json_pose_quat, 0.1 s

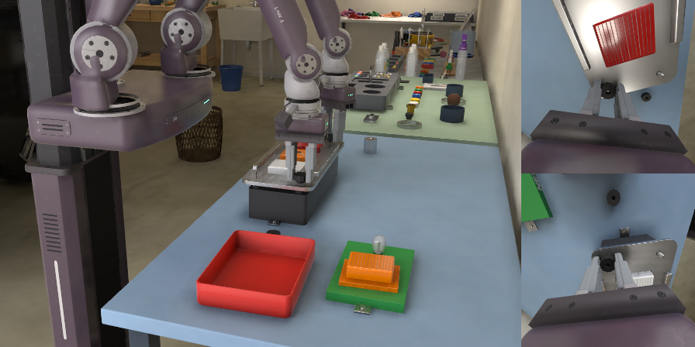R 399 -62 104, 0 1 -100, -100 0 0, 26. L 412 241 104, -1 -1 -100, -87 50 0, 27. Base. Camera 621 -1135 491, -26 91 -33, 96 27 0
{"right": {"position": [0.399, -0.062, 0.104], "rotation": [0.002, -0.706, 0.708, 0.004], "gripper": 0.026}, "left": {"position": [0.412, 0.241, 0.104], "rotation": [0.006, 0.499, -0.866, 0.003], "gripper": 0.027}, "base": [0.000, 0.000, 0.000]}

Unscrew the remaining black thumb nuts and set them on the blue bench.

{"right": {"position": [0.399, -0.063, 0.105], "rotation": [0.000, -0.858, 0.513, 0.004], "gripper": 0.000}, "left": {"position": [0.412, 0.242, 0.104], "rotation": [0.005, 0.698, -0.716, 0.000], "gripper": 0.000}}
